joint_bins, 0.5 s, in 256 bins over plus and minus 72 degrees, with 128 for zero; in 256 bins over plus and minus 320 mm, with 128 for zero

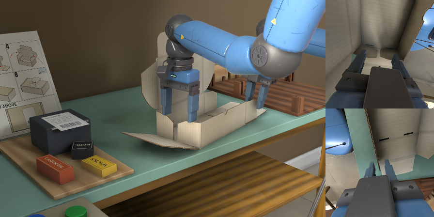R joints -4 -3 101 0 -90 -87, 448 -191 59, 14 0 -99, 99 1 14, 30. L joints -16 15 83 0 -98 -74, 514 93 82, 0 0 -100, -100 0 0, 76. Torso joints 713. Base. Camera -181 964 466, 62 -72 -32, -76 -65 0

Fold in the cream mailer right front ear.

124 144 109 128 131 131 82 128 128 128 128 128 128 207 128 128 128 128
